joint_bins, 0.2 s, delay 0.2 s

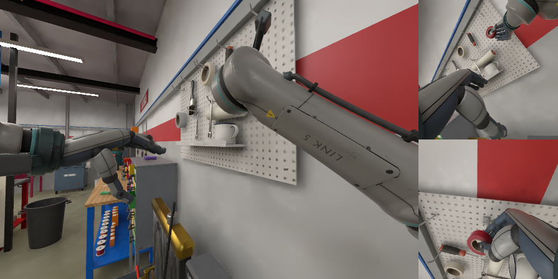R joints 148 19 91 63 6 93 -33, 539 -134 1042, 82 16 54, 31 -93 -20, 15, tips 16 34 121, 20 65 123, 4 63 123, -12 59 120, -27 61 108. L joints 123 59 122 102 -63 -74 49, 452 114 803, 55 -48 -68, -59 36 -72, 93, tips 15 10 122, 21 -103 119, 4 -105 123, -13 -106 119, -28 -102 98. Torso joints 833. Head -2 -1. Camera 139 -4 860, 100 -4 2, -4 -100 0

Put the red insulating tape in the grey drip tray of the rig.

128 131 132 147 138 147 123 2 128 128 128 128 128 128 128 128 128 128 128 128 128 128 128 128 128 128 128 128 128 128 255 128 128 128 128 128 128 128 128 128 128 128 128 128 128 128 128 128 128
